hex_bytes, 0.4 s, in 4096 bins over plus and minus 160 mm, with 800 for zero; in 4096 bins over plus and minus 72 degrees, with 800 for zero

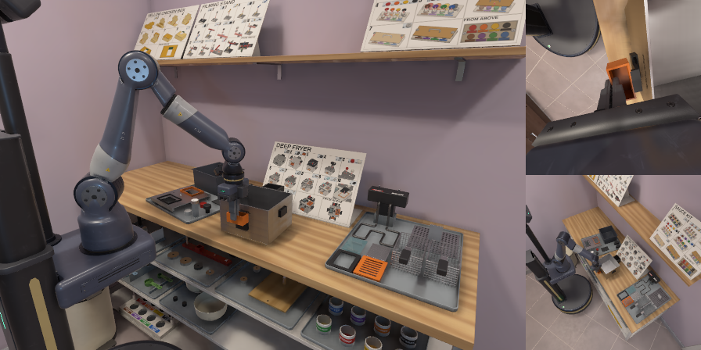R -94 447 931, 0 100 0, 51 0 86, 2. Base. Camera 563, 0 31 95, 100 0 0

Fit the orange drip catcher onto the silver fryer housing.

834838851800800800FFF800800800
